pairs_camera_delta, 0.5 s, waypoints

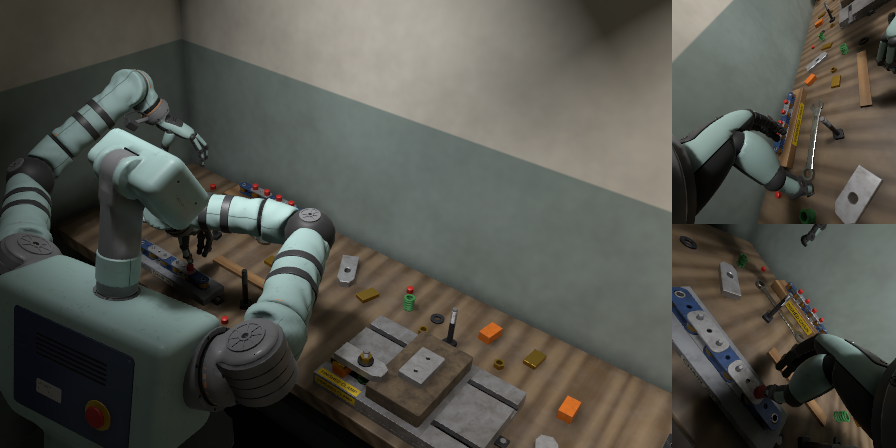R -296 65 1467, -5 84 54, 48 -46 75, 22, tips 13 22 105, 17 57 105, 3 57 105. L -351 -145 1600, -4 84 54, -99 3 -12, 69, tips 12 1 104, 18 -81 105, 3 -80 105. Base. Camera 942, 4 -84 -55

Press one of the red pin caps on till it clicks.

R: position x=+1 y=+6 z=+8 rotation rx=+0.1 ry=+0.0 rz=+0.0 grip=+1 thumb thumb_x=+0 thumb_y=+0 thumb_z=+0 index index_x=+0 index_y=+0 index_z=+0 middle middle_x=+0 middle_y=+0 middle_z=+0 | L: position x=+0 y=+0 z=-1 grip=+1 thumb thumb_x=+0 thumb_y=+0 thumb_z=+0 index index_x=+0 index_y=+0 index_z=+0 middle middle_x=+0 middle_y=+0 middle_z=+0 | base forward=+0 left=+0 turn_left=+0.0
